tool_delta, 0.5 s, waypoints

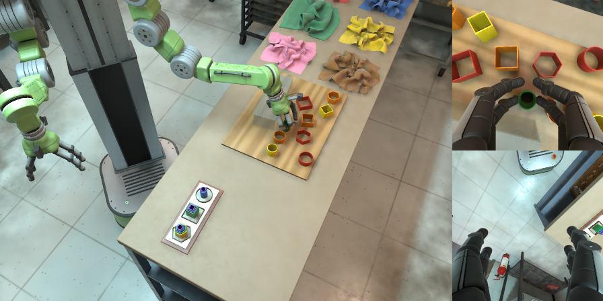R -530 964 624, 4 99 -11, 98 -1 22, 126, tips 18 -74 147, 18 74 147, -18 74 147, -18 -74 147. L 230 1180 968, 43 90 -8, -18 0 -98, 12, tips 18 15 144, 18 -13 143, -18 -22 146, -18 22 146. Base. Camera 1237, -2 82 58, 100 2 0

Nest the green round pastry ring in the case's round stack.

R500500500 L510501478500500500496t500499500i500502499m500513496r500488496 B500500500
